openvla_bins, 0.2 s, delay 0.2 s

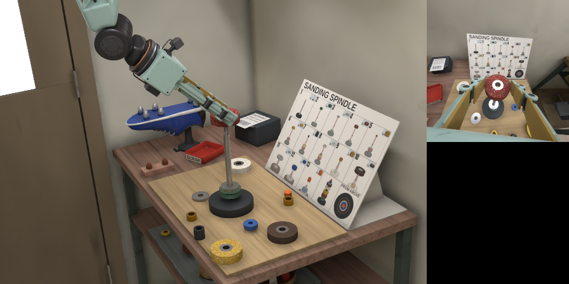R 22 -79 1554, 75 49 45, 29 37 -88, 74. Camera 858, -8 -91 -41

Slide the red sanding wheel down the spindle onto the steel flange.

129 141 133 128 128 128 100
